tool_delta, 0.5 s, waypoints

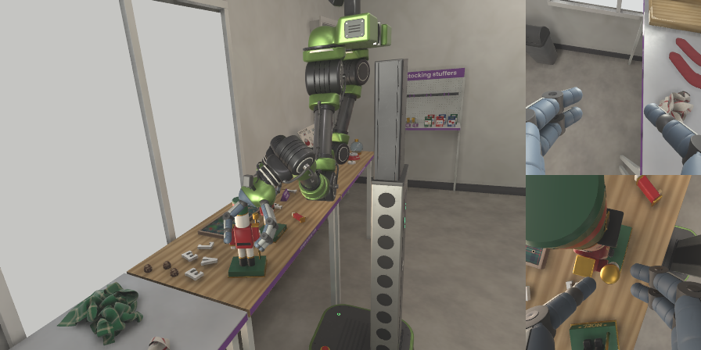R -15 501 1367, 3 95 30, 99 0 -11, 36, tips 0 -27 146, 12 26 147, -12 26 147. L -73 352 658, -32 70 -64, -90 -2 43, 66, tips 0 42 145, 12 -41 146, -12 -41 147. Base. Camera 1597, -3 30 95, 100 9 0

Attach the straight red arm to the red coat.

R543593523495489532572t500461499i500539499m500539499 L500499499500500500501t500500500i500500500m500500500 B500500500
